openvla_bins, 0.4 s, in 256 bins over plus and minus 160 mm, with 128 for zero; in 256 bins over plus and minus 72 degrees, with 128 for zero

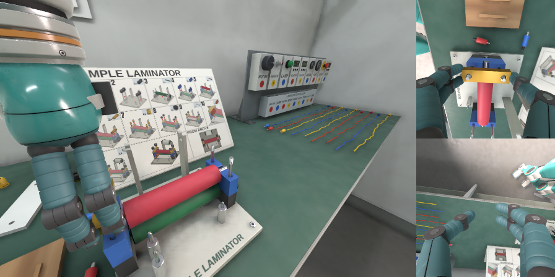R 382 -91 165, 0 90 44, -70 31 -64, 34, tips 0 -26 145, 12 25 147, -12 25 147. L -131 73 175, 0 90 43, -57 -35 74, 74, tips 0 47 145, 12 -44 146, -12 -44 147. Base. Head 0 26. Camera 266, 0 -90 -44

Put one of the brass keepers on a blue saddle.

128 128 128 128 128 128 68 128 128 128 128 128 128 128 128 128 128 135 131 128 128 128 120 128 128 128 128 128 128 128 128 128 128 128 128 128 128
